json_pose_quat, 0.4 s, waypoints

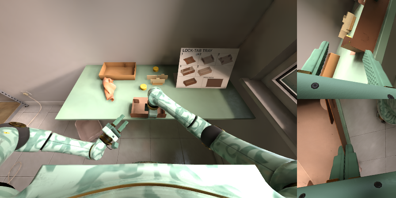R 422 -13 804, 1 10 -99, -100 1 -1, 0. L 375 147 833, 81 -58 -3, -14 -15 -98, 59. Base. Head 0 54. Camera 129 0 1393, 58 0 -81, 0 -100 0
{"right": {"position": [0.422, -0.013, 0.804], "rotation": [0.040, -0.702, 0.710, 0.034], "gripper": 0.000}, "left": {"position": [0.375, 0.147, 0.833], "rotation": [0.252, -0.393, 0.600, -0.649], "gripper": 0.059}, "base": [0.000, 0.000, 0.000], "head": [0.000, 0.948]}

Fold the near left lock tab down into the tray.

{"left": {"position": [0.381, 0.128, 0.821], "rotation": [0.273, -0.274, 0.653, -0.651]}}
